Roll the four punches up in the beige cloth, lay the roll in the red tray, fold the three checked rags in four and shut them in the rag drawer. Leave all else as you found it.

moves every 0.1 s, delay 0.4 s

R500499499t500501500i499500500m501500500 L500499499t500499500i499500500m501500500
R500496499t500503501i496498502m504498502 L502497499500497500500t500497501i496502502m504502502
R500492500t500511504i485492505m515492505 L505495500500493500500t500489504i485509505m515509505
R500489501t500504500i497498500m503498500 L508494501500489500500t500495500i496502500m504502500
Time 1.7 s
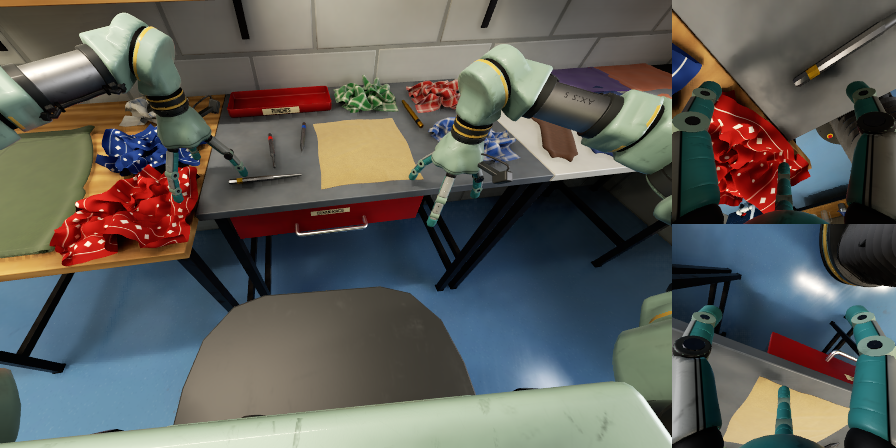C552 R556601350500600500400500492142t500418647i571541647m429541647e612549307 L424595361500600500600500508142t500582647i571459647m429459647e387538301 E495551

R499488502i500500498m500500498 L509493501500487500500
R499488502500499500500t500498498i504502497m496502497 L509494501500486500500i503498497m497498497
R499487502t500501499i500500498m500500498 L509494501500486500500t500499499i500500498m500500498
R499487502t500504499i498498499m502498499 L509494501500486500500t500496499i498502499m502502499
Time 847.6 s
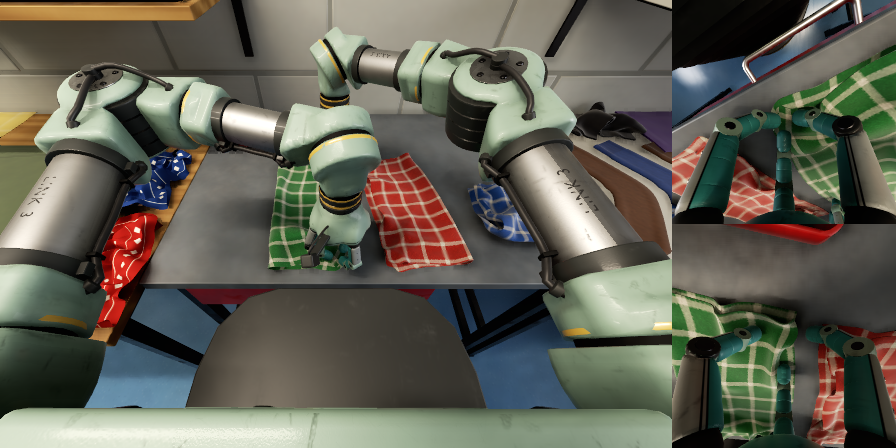C551 R500602377499600500594501466058t500461647i531518647m469518647e548537325 L503602312500600500400500496016t500518644i511494643m486492644e435540325 E500552

Rt500502501i499499500 Lt500502501i502498502m499499501
Rt500503501m499501501 Lt500503502i503498503m498498502
Lm497499502
Rt500502500 Lt500503502i504498503m497499502
hold
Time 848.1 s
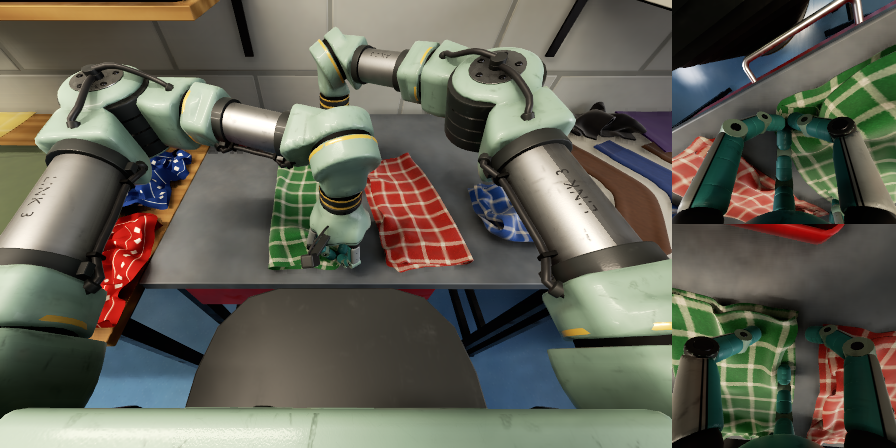C551 R500602377499600500594501466056t500463646i531517647m469518646e548537325 L503602312500600500400500496007t500514644i507496643m489494644e435540325 E500552

Rt500498500i502502500m497501500 L500499499t500504501i505497502m497498501
R501501499 L500498499t500511502i512493503m490494502
Rt500497500m496502500 L500497499t500519502i520488503m483490502
R500500499 L500497499t500520502i521488502m481489502
R500500499t500497500 L500497499t500516500m484490501
Lt500511500m488493500
Lt500505500m493496500
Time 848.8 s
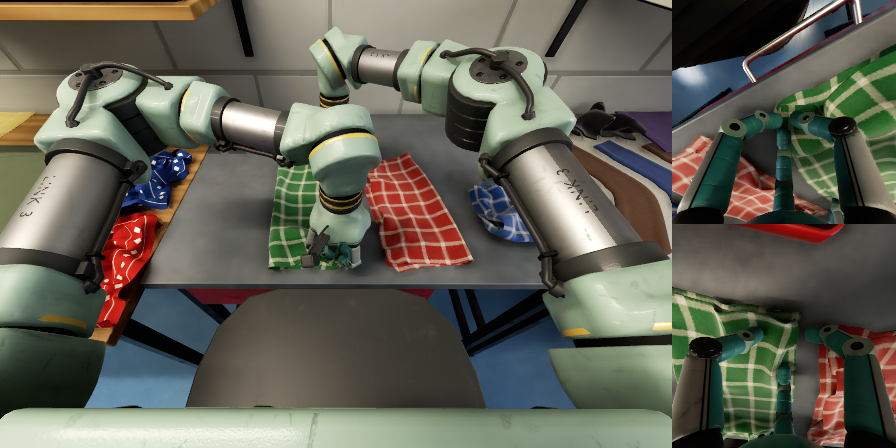C551 R500602377499600500594501466057t500464646i532519647m468518647e548537325 L503602312500600500400500496021t500521646i514492646m484491645e435540325 E500552

Lt500499500m499500500
Rm499501501 Lm502501500
L500500499m503502500
Lm502501500
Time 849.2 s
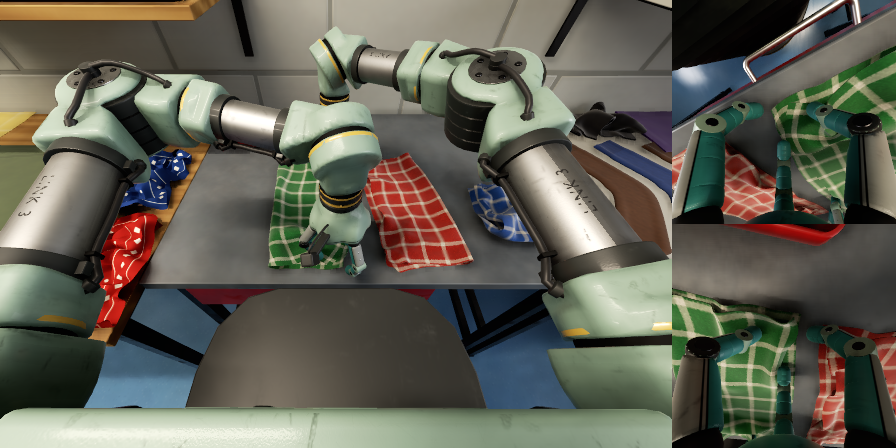C551 R500602377499600500594501466060t500462646i532519647m466519646e548537325 L503602312500600500400500496061t500540647i531482647m466480647e435540325 E500552

hold
Rm499501500
hold
Rt500500501
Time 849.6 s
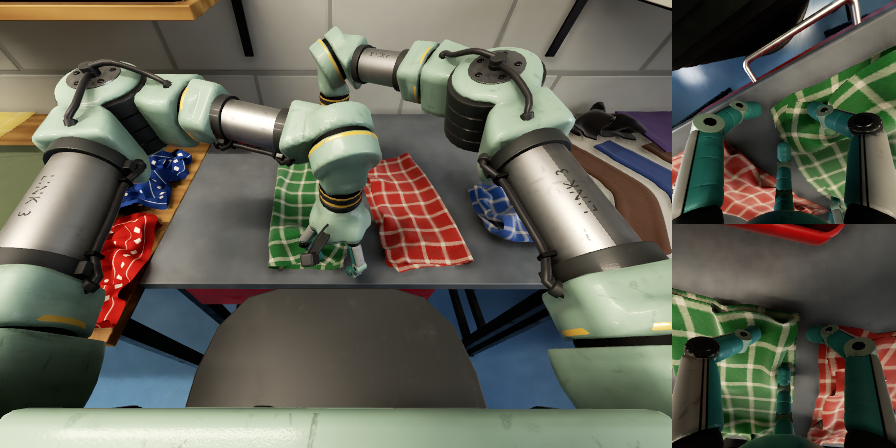C551 R500602377499600500594501466060t500462646i532519647m467519647e548537325 L503602312500600500400500496060t500538647i532481647m467481647e435540325 E500552

Rm500500501
L501498499
R500492498 L501491499
R500483498m500500499 L501482499
R500475499 L500475499
R501471498 L500472499
R501470498 L500471499
R501471498 L500472499
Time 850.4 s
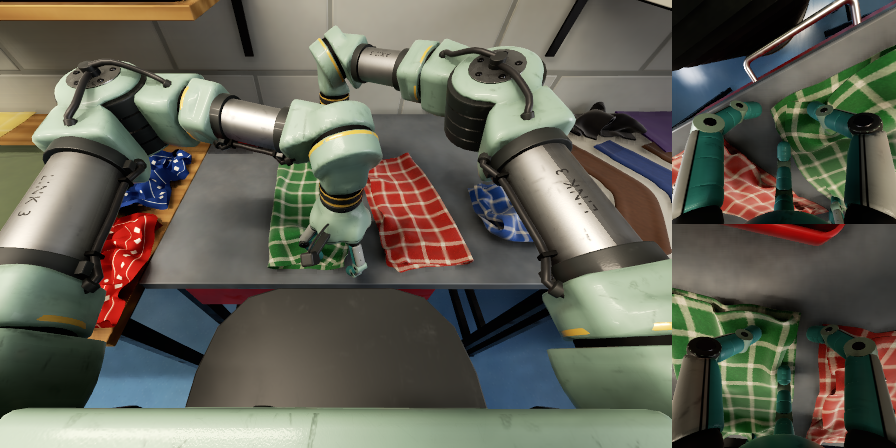C551 R500601377499600500594500466060t500462647i532519647m467519647e548535325 L503600312500600500400500496059t500538647i532481647m467481647e435538324 E500552

R500479499 L500479499
R500488498
L500495499
hold
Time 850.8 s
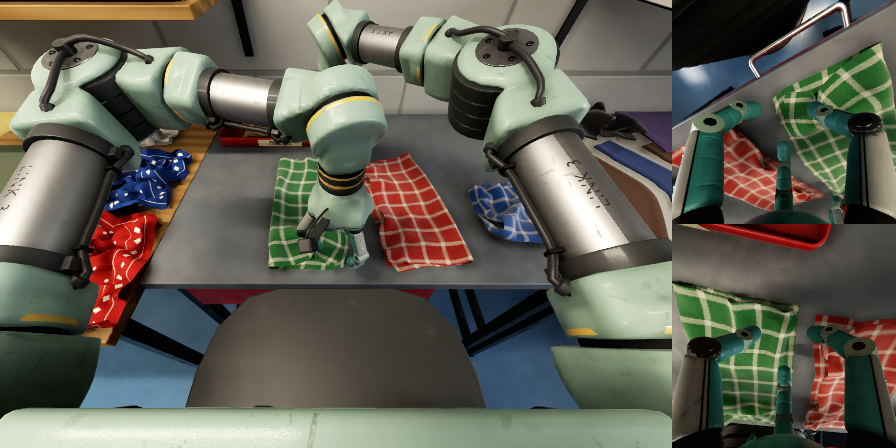C552 R503593378499600500594501465060t500462647i532519647m467519646e549532323 L506593312500600500400500497059t500538647i532481647m467481647e437534324 E500552

hold
hold
B496500500
R501498499 B488500500
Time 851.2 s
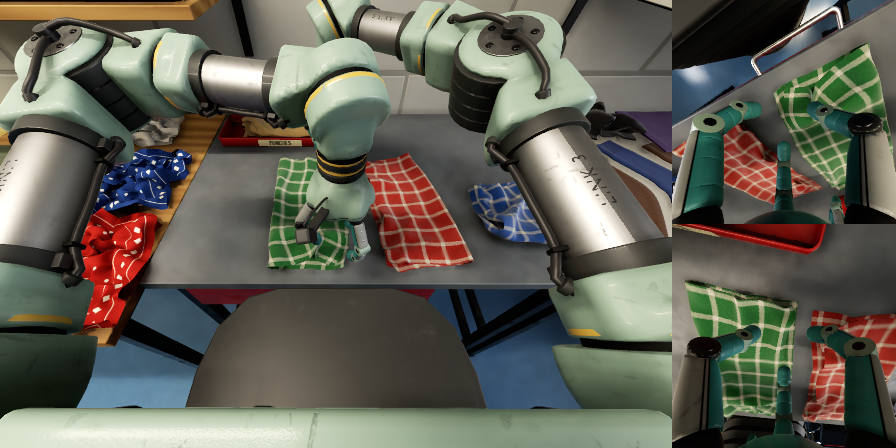C552 R503590378499600500594500465060t500462647i532519647m467519646e548530323 L505590312500600500400500497059t500538647i532481647m467481647e437532324 E500552

B479499500
B469498500
B460498500
B453498500
B447498500
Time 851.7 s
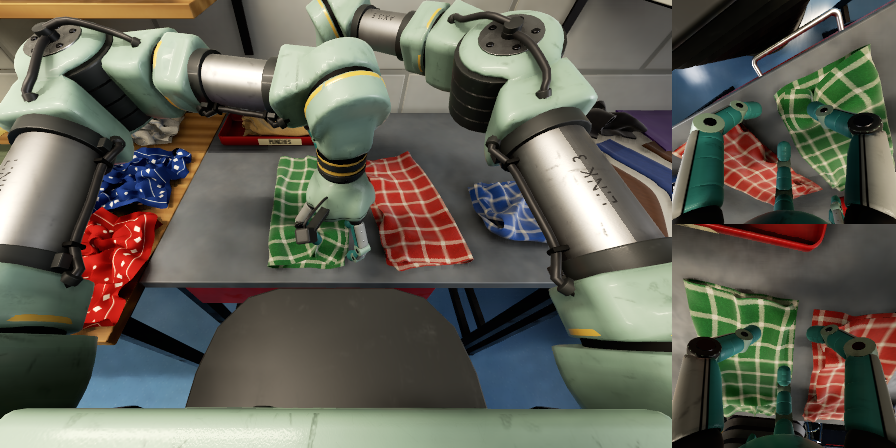C551 R500589375500600499594500466060t500462647i532519647m467519646e546528319 L503588310500600500400500496059t500538647i532481647m467481647e435530318 E500552

B440497500
B435497500
B432497500
B430497500
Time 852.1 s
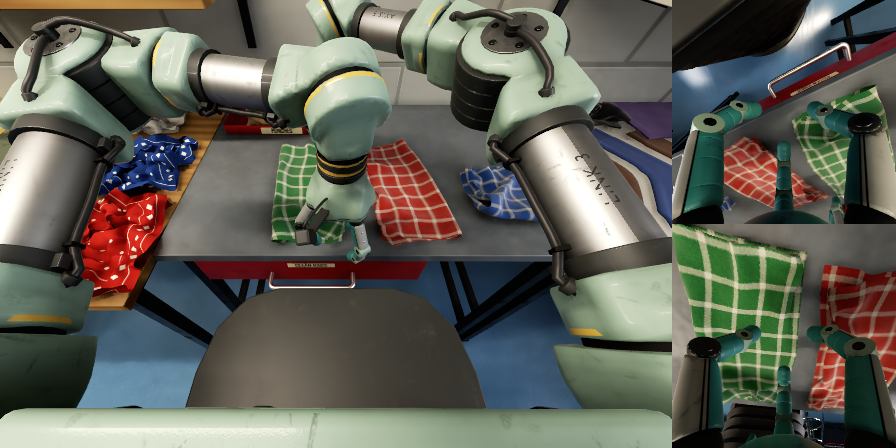C552 R500585375499600500594500465060t500462647i532519647m467519646e546525318 L502584310500600500400500497059t500538647i532481647m467481647e434527318 E500552

B429497501
B429497501
B431497500
B433497500
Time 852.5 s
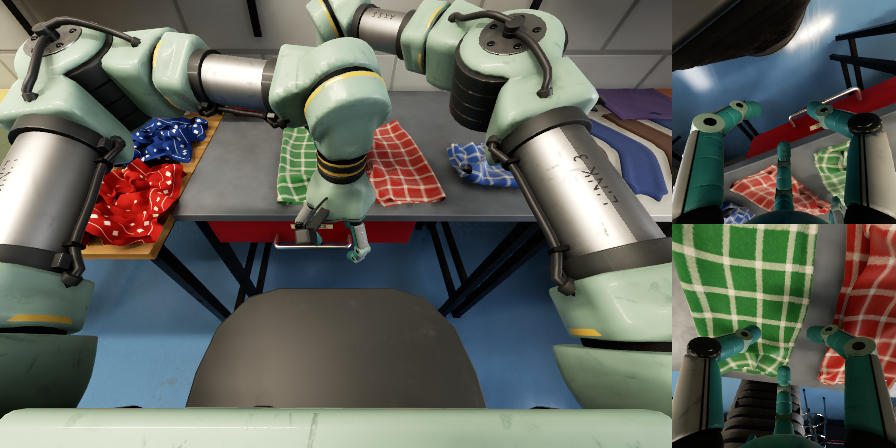C552 R498590371499600500594500466060t500462647i532519647m467519646e544530313 L501590305500600500400500495059t500538647i532481647m467481647e433532312 E500552

B437497500
B443497500
B450498500
B456498500
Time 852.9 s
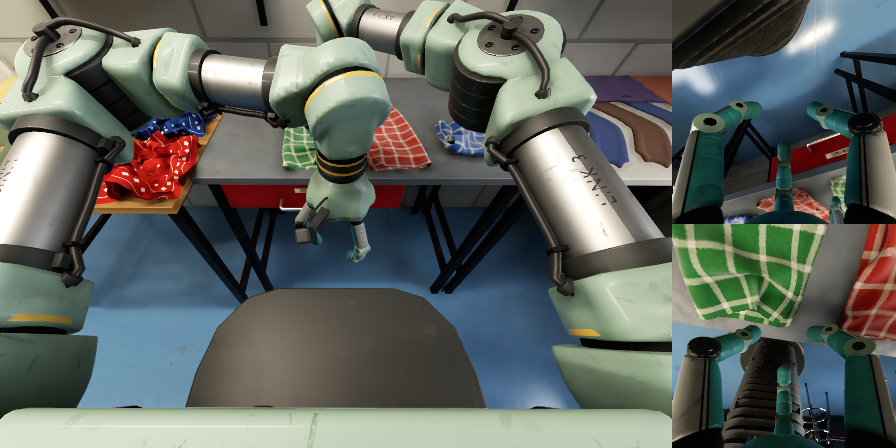C552 R501588369499600500594500466060t500462647i532519647m467519646e546528311 L503588304500600500400500496059t500538647i532481647m467481647e435530312 E500552

B464499500
B473499500
B483499500
B492499500
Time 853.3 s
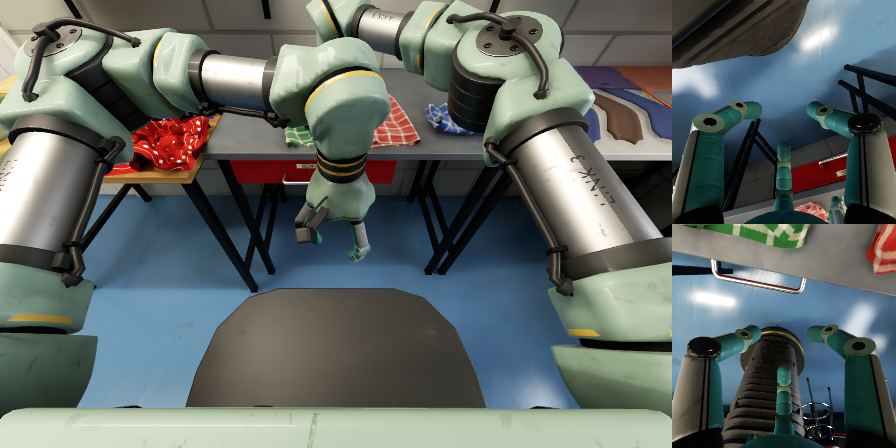C551 R494586375499600500594501466060t500462647i532519647m467519646e540527319 L498586310500600500400500496059t500538647i532481647m467481647e429528318 E500552

hold
hold
hold
hold
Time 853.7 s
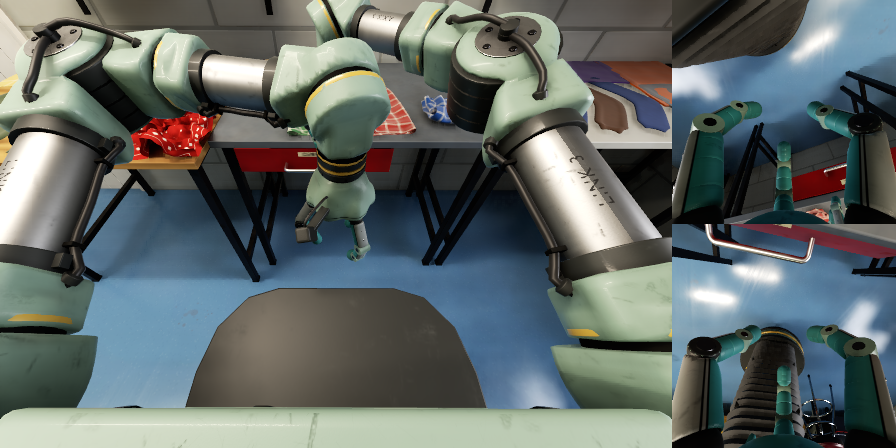C552 R500587377499600500594501467060t500462647i532519647m467519646e545528323 L503587312500600500400500495059t500538647i532481647m467481647e435529322 E500552

hold
hold
hold
R508498495502505500500 L493499509502502500500t500499500m501501500
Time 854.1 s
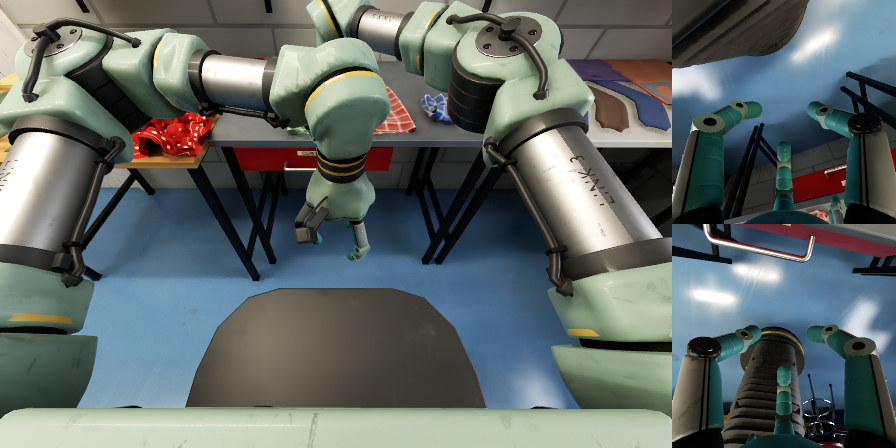C551 R500586379499600500594500465060t500462647i532519647m467519646e546525324 L503585313500600500400500496059t500538647i532481647m467481647e435527324 E500552

R515496491504510501500 L487499519504505500500i499501500
R521494488506514502500 L481500527506507500500t500496499i494504498m505503499
R523494486507515502500 L481501530507507501500t500498500i499501500m501501500
R522494485507516502500 L481501531507507501500t500496499i496502499m505502499
